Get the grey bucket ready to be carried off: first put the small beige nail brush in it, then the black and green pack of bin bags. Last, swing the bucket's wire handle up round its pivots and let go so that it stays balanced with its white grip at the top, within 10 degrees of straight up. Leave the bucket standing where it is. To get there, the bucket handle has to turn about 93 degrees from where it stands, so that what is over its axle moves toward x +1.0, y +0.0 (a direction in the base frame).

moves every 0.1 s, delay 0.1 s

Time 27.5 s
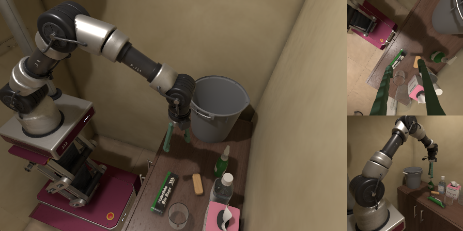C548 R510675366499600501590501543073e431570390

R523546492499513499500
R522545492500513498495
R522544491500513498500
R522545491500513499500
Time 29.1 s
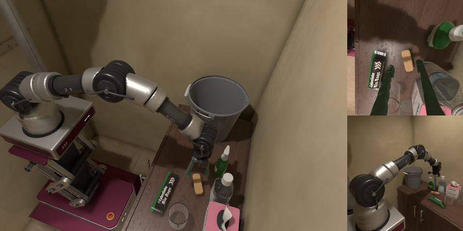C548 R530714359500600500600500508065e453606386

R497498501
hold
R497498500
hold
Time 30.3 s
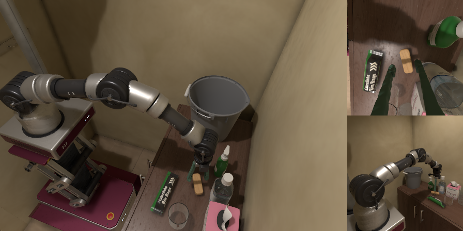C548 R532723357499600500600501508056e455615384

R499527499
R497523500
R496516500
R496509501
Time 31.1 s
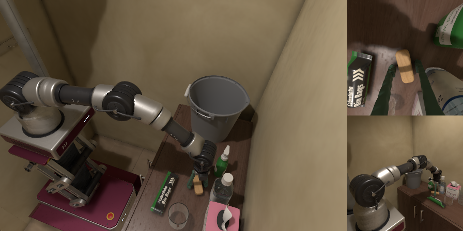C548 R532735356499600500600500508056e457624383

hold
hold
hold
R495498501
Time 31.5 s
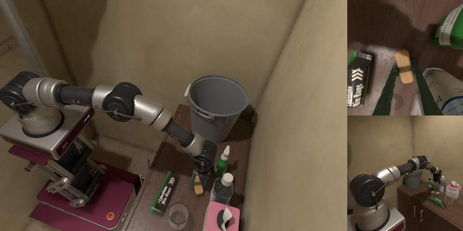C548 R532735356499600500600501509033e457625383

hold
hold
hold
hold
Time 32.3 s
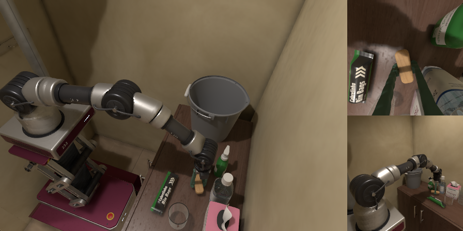C548 R533729356500600500600500509033e456620383

R496458512500500500500
R497453518
R498453524500499500500
R500454526500499499500
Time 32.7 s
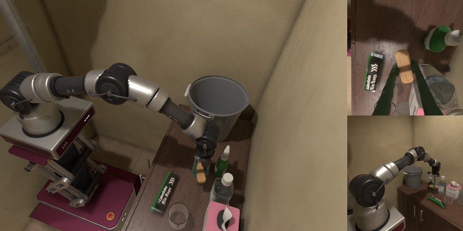C548 R533710363501600500600499510033e453605388

R501452528500499498500
R500453527500498498500
R502452528
R502452527500499499500
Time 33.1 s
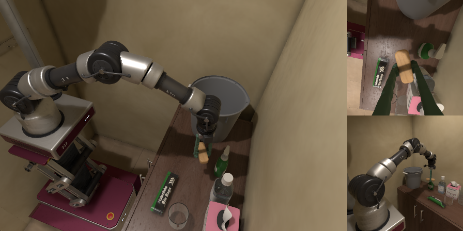C548 R535689375504600500599496512033e448592396

R502452528500499498500
R501454528500499498500
R501456532500499498500
R502460537500498498500
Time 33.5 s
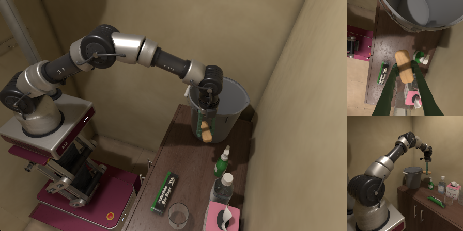C548 R537669387507600500599493513033e444584403

R503468543500498498500
R504476547500499498500
R504486551500499498500
R504492554501498497500
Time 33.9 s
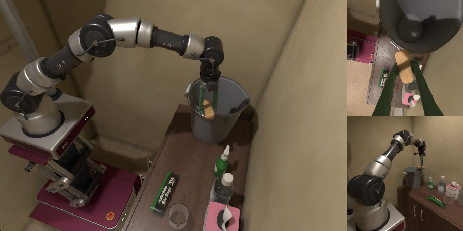C548 R539659407510600500598490516033e442582412

R504497554
R504499553501499497500
R503501547501499497500
R501499538501499498500
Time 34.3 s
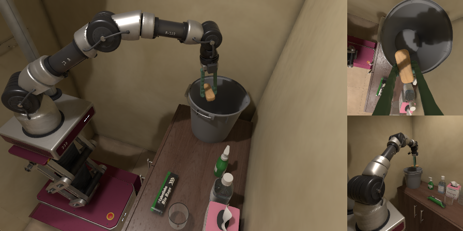C548 R542658429513599501598487518033e443585422

R500499526501499498500
R498500516
R497500507501500499500
hold
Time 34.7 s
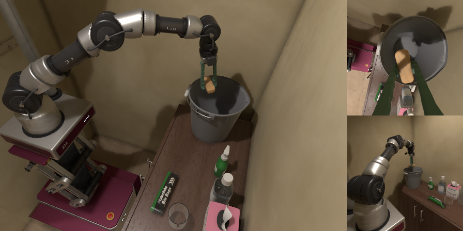C548 R544658437515599502597485518033e444587426

hold
hold
R495504500
R495511500
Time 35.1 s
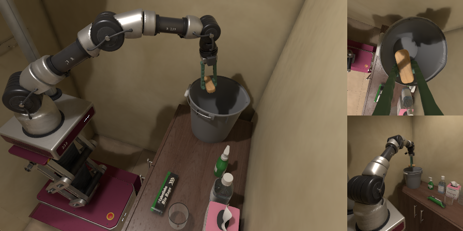C548 R543659437515599502597485518033e443586426

R496521500499500501500
R497530500499500502500
R497541500500500503500
R496547499500499503500
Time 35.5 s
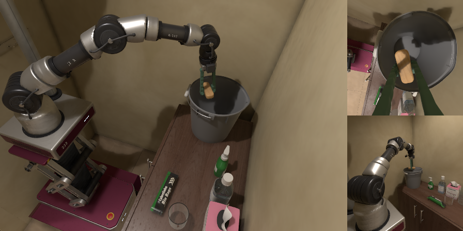C548 R544672437512599502598488518033e446592426

R496550498500499503500
R496550499499500503500
R496551500499500502500
R496550500500500501500
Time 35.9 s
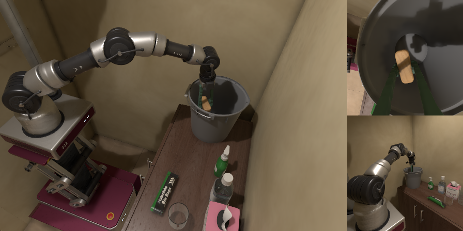C548 R543694437507600501598493519033e452604427

R496550500500500501500
R496551500
R496550500
R496546500
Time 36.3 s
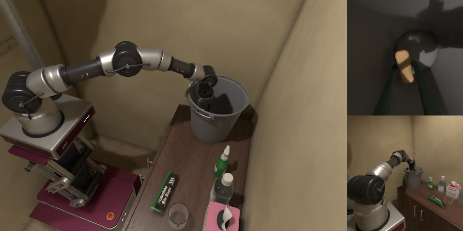C548 R543717436505600501598495519033e456617428

R496539500
R496530500
R495520500
R494512500500500500510
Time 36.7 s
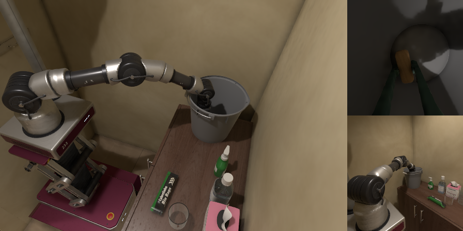C548 R543732436505600501598495519033e458627428

R495504500
hold
hold
hold
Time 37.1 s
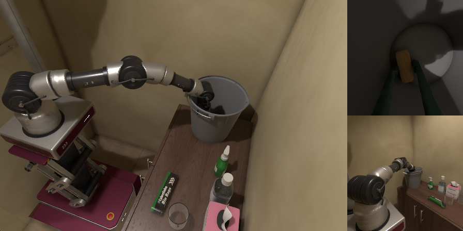C548 R543733436505600501598495519043e458629427

R495499500
hold
hold
hold
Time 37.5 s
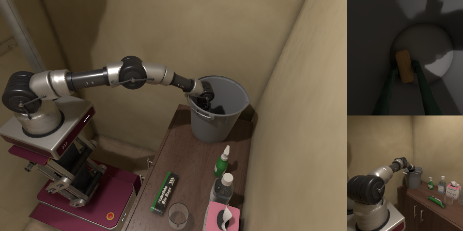C548 R544733436505600501598495519043e458629427

R495493500500500498500
R495487500
R496476500
R496467500500501500500
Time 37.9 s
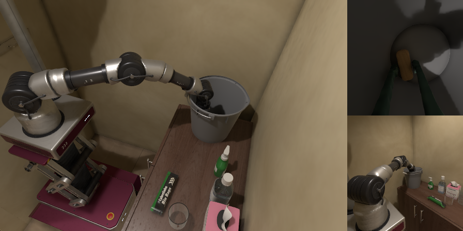C548 R543728436506600501598493519043e457623428

R495457499500502500500
R495451498500503500500
R496447497500504500500
R495447497501504500500
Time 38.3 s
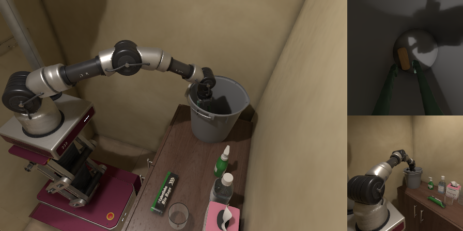C548 R543708436507600501599493515043e454609427

R495448497501505500500
R495447496500505499500
R495447497500505499500
R495447497500505499500
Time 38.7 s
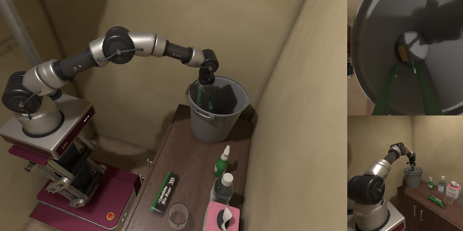C548 R543685434509600501599491507043e449597426

R494448495500505500500
R492451491500506500506
R486458480500507501500
R480468470500508502512
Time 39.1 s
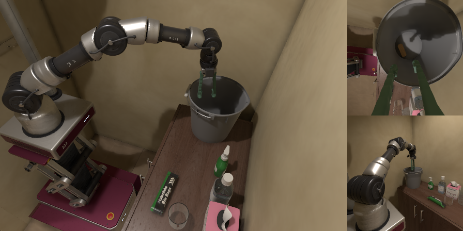C548 R540664429509600501600491498049e444587423

R476487463500508502500
R474505458500507502507
R474517458500506502500
R475522459500505502507
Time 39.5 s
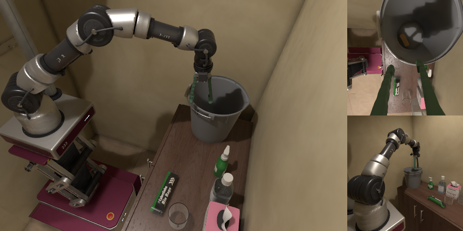C548 R531664412506600501599494487064e438576416

R475524460499504502500
R475525459499505502507
R475525460500505502500
R475524460500505501506
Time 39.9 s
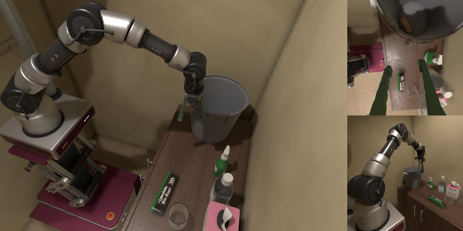C548 R521675394503600500598497480078e435573409

R475524461500505501500
R475525462500505501504
R476527461499505501500
R477528462499505500503
